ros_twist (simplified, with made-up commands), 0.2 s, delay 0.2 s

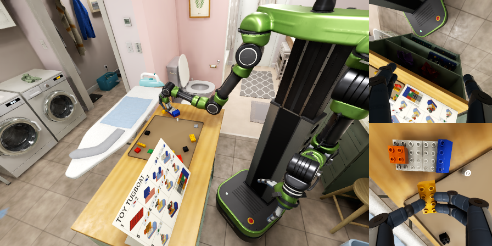R 362 -718 84, 2 -2 -100, -23 97 -3, 14, tips 0 -17 130, 12 14 131, -12 14 131. L 360 211 164, 4 -40 -92, 56 77 -31, 126, tips 0 75 145, 12 -74 147, -12 -74 147. Base. Camera 787 325 880, -37 -66 -65, -84 54 -6

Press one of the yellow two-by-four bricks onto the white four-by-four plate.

right_twist: {linear: {x: -0.086, y: -0.046, z: -0.023}, angular: {x: -0.03, y: 0.03, z: -0.19}}
right_gripper: {position: 0.000}
right_thumb: {thumb_x: 0.000, thumb_y: 0.000, thumb_z: 0.000}
right_index: {index_x: 0.000, index_y: 0.000, index_z: 0.000}
right_middle: {middle_x: 0.000, middle_y: 0.000, middle_z: 0.000}
left_twist: {linear: {x: 0.000, y: 0.000, z: 0.000}, angular: {x: 0.00, y: 0.00, z: 0.00}}
left_gripper: {position: 0.126}
left_thumb: {thumb_x: 0.000, thumb_y: 0.000, thumb_z: 0.000}
left_index: {index_x: 0.000, index_y: 0.000, index_z: 0.000}
left_middle: {middle_x: 0.000, middle_y: 0.000, middle_z: 0.000}
cmd_vel: {linear: {x: 0.000, y: 0.000}, angular: {z: 0.00}}
